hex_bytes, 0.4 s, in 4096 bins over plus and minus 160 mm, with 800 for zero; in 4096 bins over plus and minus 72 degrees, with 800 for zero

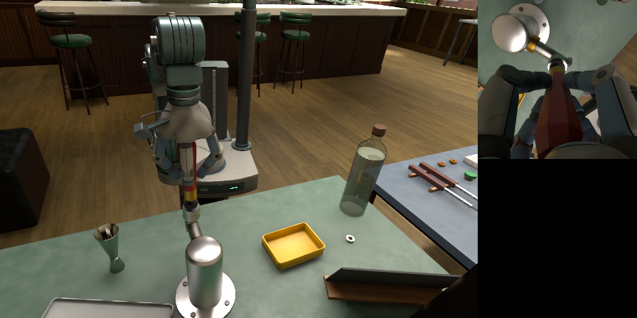R -91 356 490, 0 100 0, -15 0 99, 29, tips 0 -23 157, 24 0 157, 0 25 158, -25 0 157. Base. Camera 1556, 2 55 84, 100 -4 0

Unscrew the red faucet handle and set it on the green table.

7D980D68C8027FE9B0E918007EE8048238008087F381C81B7E2800818800800800
